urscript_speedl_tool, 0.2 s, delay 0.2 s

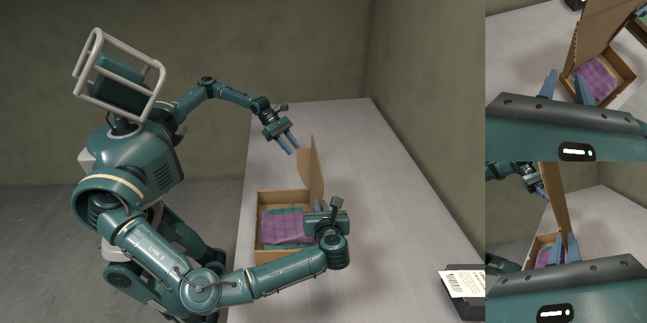R 155 604 640, 6 21 98, 100 0 -6, 8. L 121 601 945, 51 64 -58, -75 1 -66, 34. Base. Camera 828, -6 56 83, 99 11 0

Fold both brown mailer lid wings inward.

speedl(in_tool([0.000, 0.000, 0.000, 0.00, 0.00, 0.00]), a=5) # right
rq_move(245) # right
speedl(in_tool([0.003, -0.079, 0.036, -0.86, 0.34, 0.52]), a=5) # left
rq_move(175) # left
set_base([0.000, 0.000, 0.00])
